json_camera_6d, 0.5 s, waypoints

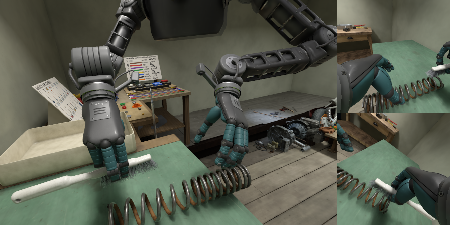R -98 111 318, 6 94 35, 31 31 -90, 11, tips 15 33 124, 23 58 125, 7 59 125, -10 43 56. L 93 82 372, -47 87 13, -31 -30 90, 86, tips 15 4 124, 21 -97 126, 4 -97 126, -12 -98 122. Base. Camera 1182, -7 -94 -35
{"right": {"position": [-0.098, 0.111, 0.318], "rotation": [0.947, -0.164, 0.275, 0.314, 0.312, -0.897], "gripper": 0.011, "thumb": [0.015, 0.033, 0.124], "index": [0.023, 0.058, 0.125], "middle": [0.007, 0.059, 0.125], "ring": [-0.010, 0.043, 0.056]}, "left": {"position": [0.093, 0.082, 0.372], "rotation": [-0.824, -0.388, -0.413, -0.310, -0.302, 0.902], "gripper": 0.086, "thumb": [0.015, 0.004, 0.124], "index": [0.021, -0.097, 0.126], "middle": [0.004, -0.097, 0.126], "ring": [-0.012, -0.098, 0.122]}, "base": [0.000, 0.000, 0.000]}

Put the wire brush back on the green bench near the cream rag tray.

{"right": {"position": [-0.098, 0.111, 0.318], "rotation": [0.947, -0.164, 0.275, 0.314, 0.312, -0.897], "gripper": 0.000, "thumb": [0.017, 0.054, 0.117], "index": [0.022, 0.048, 0.121], "middle": [0.006, 0.051, 0.121], "ring": [-0.010, 0.043, 0.056]}, "left": {"position": [0.096, 0.195, 0.415], "rotation": [-0.822, -0.380, -0.424, -0.323, -0.302, 0.897], "gripper": 0.086, "thumb": [0.015, 0.004, 0.124], "index": [0.021, -0.097, 0.125], "middle": [0.004, -0.097, 0.126], "ring": [-0.013, -0.098, 0.122]}, "base": [0.000, 0.000, 0.000]}
